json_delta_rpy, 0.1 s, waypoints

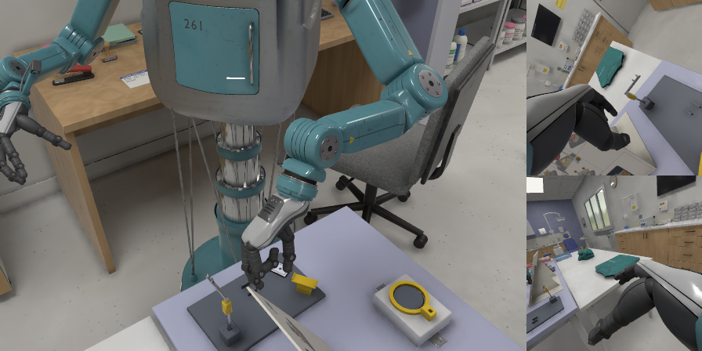R 427 -255 1024, 16 81 -57, 99 -15 6, 96, tips 15 -12 123, 21 106 124, 4 106 125. L 548 245 980, 16 21 -97, -80 61 0, 25, tips 15 -19 124, 15 -75 126, 6 -43 74. Base. Camera 1041 377 1594, -75 -22 -63, -27 96 -1

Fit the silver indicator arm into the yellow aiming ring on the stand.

{"right": {"position": {"x": 0.2, "y": 0.0, "z": 0.1}}, "left": {"position": {"x": 17.9, "y": -65.3, "z": -9.3}, "rotation": {"roll": 0.8, "pitch": -0.8, "yaw": 0.2}, "grip": 0.27, "thumb": {"thumb_x": 0.0, "thumb_y": -0.1, "thumb_z": 0.0}, "index": {"index_x": 0.1, "index_y": -0.2, "index_z": -0.1}, "middle": {"middle_x": 0.0, "middle_y": -0.1, "middle_z": 0.2}}, "base": {"forward": -0.1, "left": -0.2, "turn_left": 0.0}}
